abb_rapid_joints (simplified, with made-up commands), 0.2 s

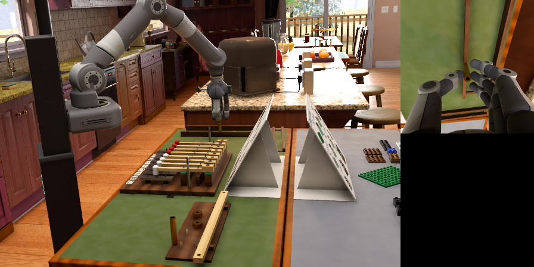R joints -11 44 2 90 -8 48 -60, 670 159 103, 7 9 -99, 55 83 12, 13, tips 0 -20 176, 30 15 178, 0 17 179, -30 17 178. Torso joints 788. Base. Camera -164 -1785 627, 34 90 -27, 93 -37 -6
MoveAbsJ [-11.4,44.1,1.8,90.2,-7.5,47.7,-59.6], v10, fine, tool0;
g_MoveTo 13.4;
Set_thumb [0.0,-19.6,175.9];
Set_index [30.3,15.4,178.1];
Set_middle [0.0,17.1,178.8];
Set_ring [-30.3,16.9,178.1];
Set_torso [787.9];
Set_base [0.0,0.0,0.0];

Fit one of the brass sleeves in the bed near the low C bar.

g_MoveTo 0.0;
Set_thumb [0.0,-14.6,173.9];
Set_index [30.3,12.4,177.1];
Set_middle [0.0,12.1,176.8];
Set_ring [-30.3,14.9,177.0];
